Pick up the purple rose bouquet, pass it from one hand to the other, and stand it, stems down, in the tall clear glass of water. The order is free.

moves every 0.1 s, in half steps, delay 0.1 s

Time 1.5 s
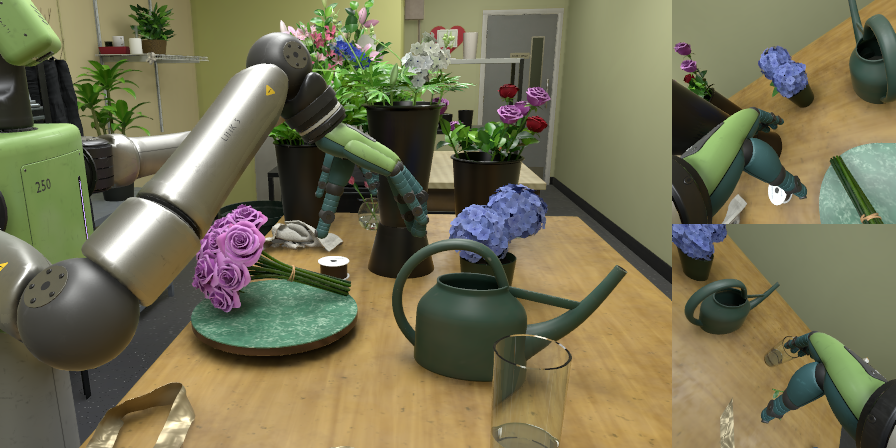C516 R510548424500600500599500514096t515488623i521606624m504606625r487607622l472604602e445550364 L508563546499600500401500487096t515512623i521394624m504394625r487393622l472396602e428544601

hold
E493489
E475464
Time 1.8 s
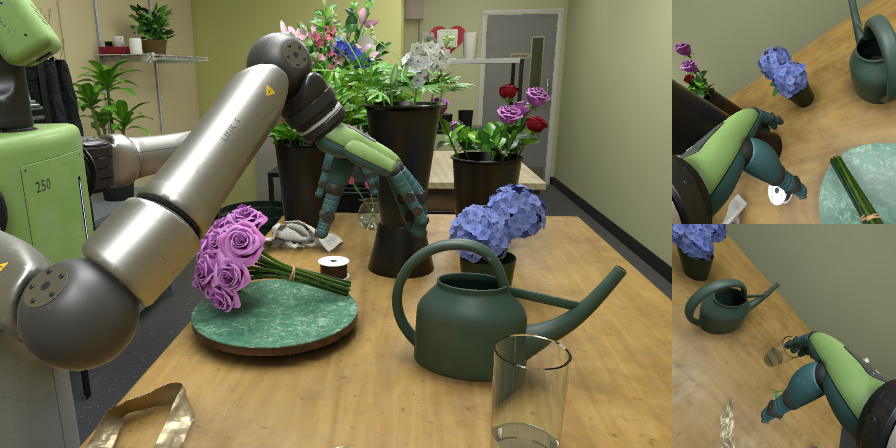C516 R510548424500600500599500514096t515488623i521606624m504606625r487607622l472604602e445550364 L508563546499600500401500487096t515512623i521394624m504394625r487393622l472396602e428544601

E454434
E439413
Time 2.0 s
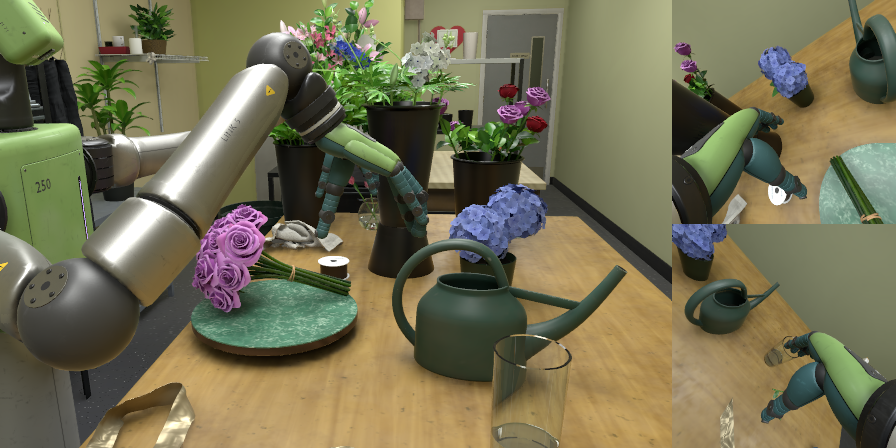C516 R510548424500600500599500514096t515488623i521606624m504606625r487607622l472604602e445550364 L508563546499600500401500487096t515512623i521394624m504394625r487393622l472396602e428544601

E438412
E454433
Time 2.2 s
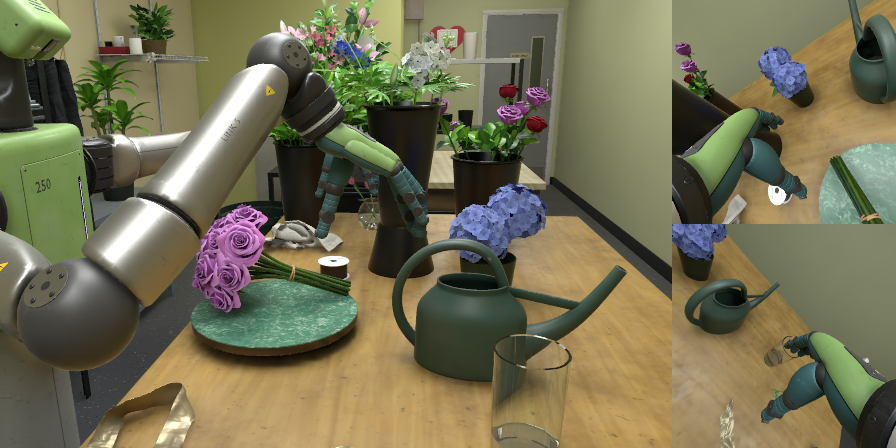C516 R510548424500600500599500514096t515488623i521606624m504606625r487607622l472604602e445550364 L508563546499600500401500487096t515512623i521394624m504394625r487393622l472396602e428544601

hold
hold
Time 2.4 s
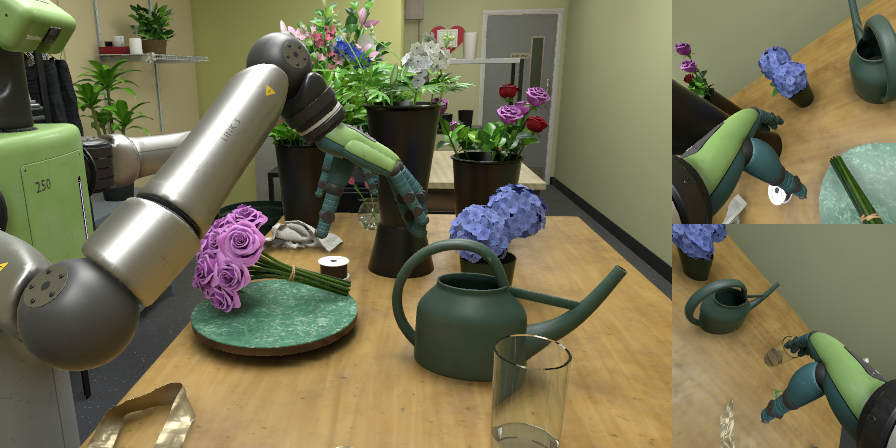C516 R510548424500600500599500514096t515488623i521606624m504606625r487607622l472604602e445550364 L508563546499600500401499487096t515512623i521394624m504394625r487393622l472396602e428544601

hold
hold
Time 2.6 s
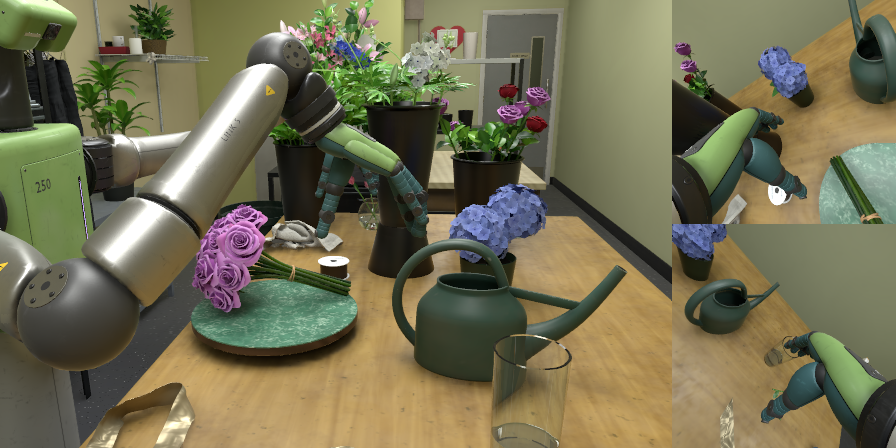C516 R510548424500600500599500514096t515488623i521606624m504606625r487607622l472604602e445550364 L508563546499600500401499487096t515512623i521394624m504394625r487393622l472396602e428544601

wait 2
Lr500501500
L496504500498506500500t500496501i500505501m500505500r500505500l500503502
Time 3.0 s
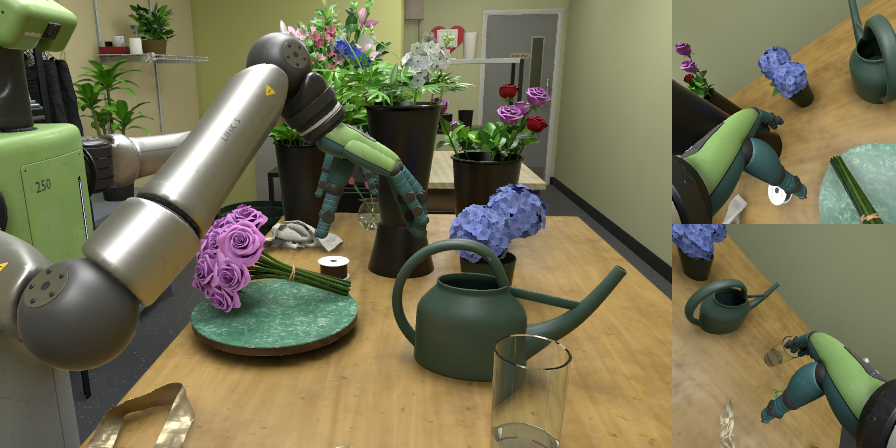C516 R510548424500600500599500514096t515488623i521606624m504606625r487607622l472604602e445550364 L508563546499600500401499487096t515512623i521394624m504394625r487393622l472396602e428544601

L490506498496514500500
L484510498494522498500i500505501m500505500r500505500l500503502
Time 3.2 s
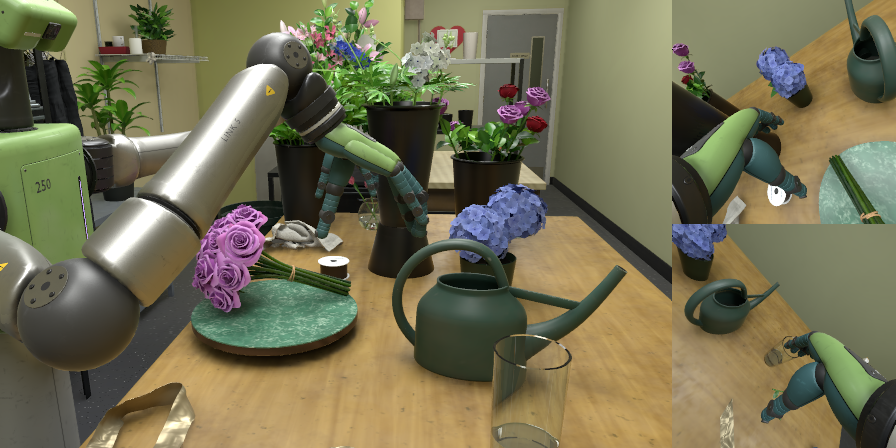C516 R510548424500600500599500514096t515488623i521606624m504606625r487607622l472604602e445550364 L507564546499600499400499492096t515509624i521399625m504397625r488397622l472398603e427544602

L480512496490528498500t500497501i500501500m500501500r500504500l500503502
L478516496488532498500t500490502i500505501m500502500
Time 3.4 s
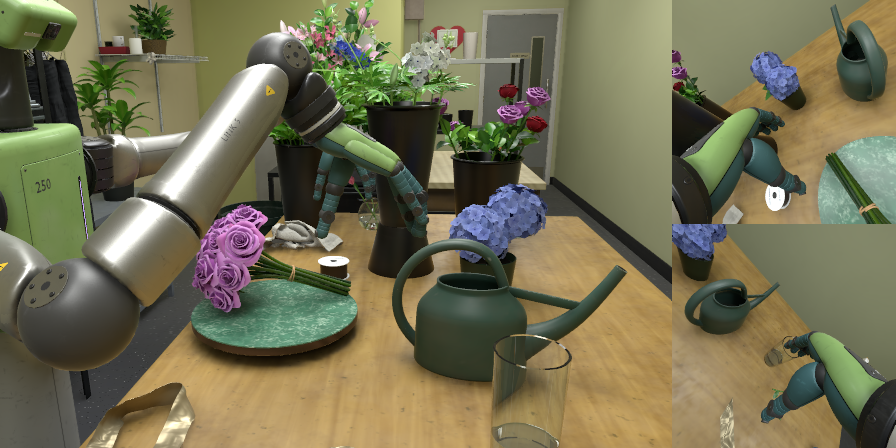C516 R510548424500600500599500514096t515488623i521606624m504606625r487607622l472604602e445550364 L505565545500600496400500502093t515508624i521400625m504399625r488399622l472399604e423545605

L476516495488534500500t500497500i500502500m500502500
L474518495490536500500t500493501i500503501
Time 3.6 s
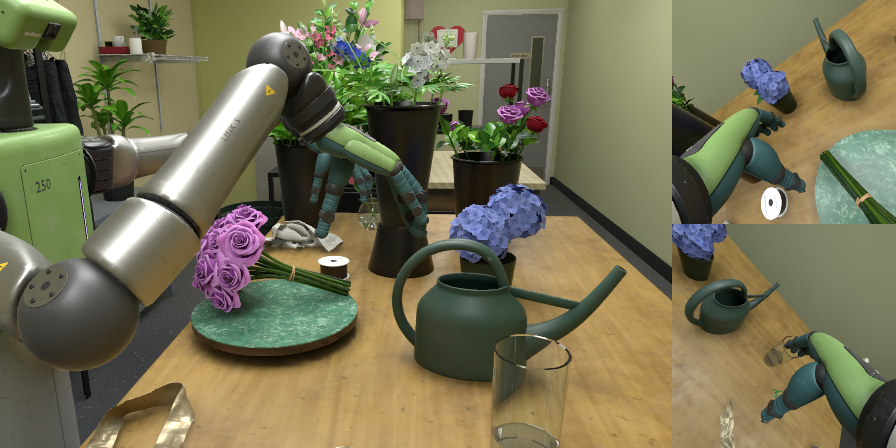C516 R510548424500600500599500514096t515488623i521606624m504606625r487607622l472604602e445550364 L503567544499600491401501515085t515502626i521403626m504400625r488401622l472401605e418546607

L476518495488536498500t500485501i500508501m500505500
L476518495488536498500t500499500i500501500m500501500
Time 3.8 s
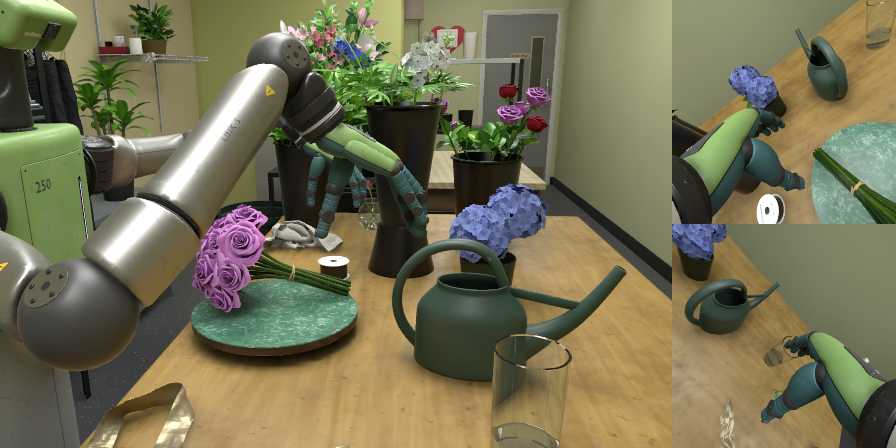C516 R510548424500600500599500514096t515488623i521606624m504606625r487607622l472604602e445550364 L500569543498599488404502529081t515499626i521404626m504401625r488401622l472401605e414547609

L476518495488534498500t500506499i500498499
L476518495488536500500i500494499
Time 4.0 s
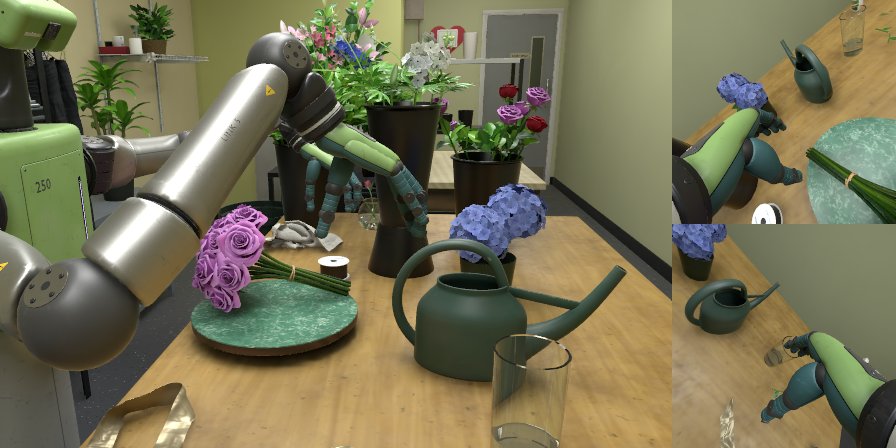C516 R510548424500600500599500514096t515488623i521606624m504606625r487607622l472604602e445550364 L497571543497599484409504541079t515498626i521405626m504402625r488401622l472401605e411547610

L476520495488536500500
L476520495488536498500
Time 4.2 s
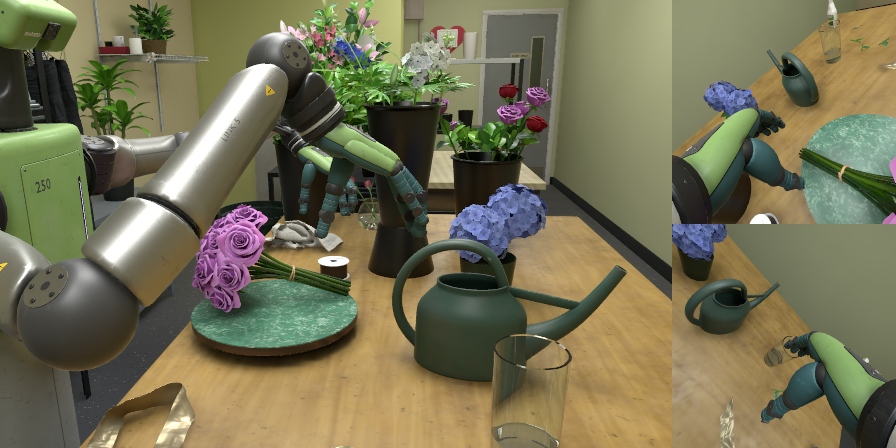C516 R510548424500600500599500514096t515488623i521606624m504606625r487607622l472604602e445550364 L494573542495598480415506553087t515504625i521402626m504402625r488401622l472401605e408548611

L476520495488536498500
L476520495490536500500
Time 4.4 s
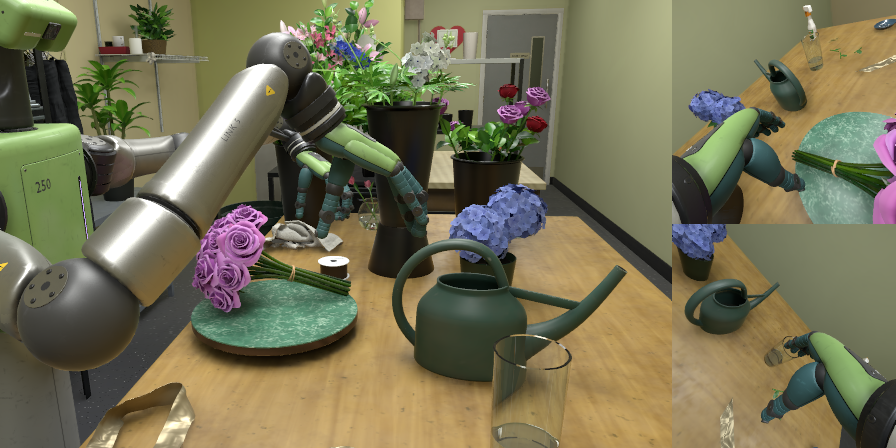C516 R510548424500600500599500514096t515488623i521606624m504606625r487607622l472604602e445550364 L492575542493597476423510563088t515504625i521402626m504402625r488401622l472401605e407548612

L478520496490536500500
L478520496488536498500
